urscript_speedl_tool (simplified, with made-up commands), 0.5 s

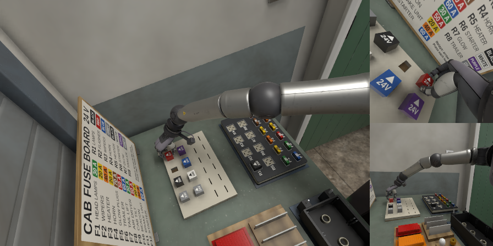R -203 693 415, 0 100 0, -93 0 -36, 14, tips 13 20 105, 13 56 105, 6 37 57, -8 34 51. Base. Camera 737, -15 77 63, 98 19 0

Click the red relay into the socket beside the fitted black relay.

speedl(in_tool([-0.001, 0.000, -0.026, 0.00, 0.00, 0.00]), a=5)
rq_move(255)
set_thumb([0.000, 0.000, 0.000])
set_index([0.000, 0.000, 0.000])
set_middle([0.000, 0.000, -0.003])
set_ring([0.000, 0.002, -0.003])
set_base([0.000, 0.000, 0.000])
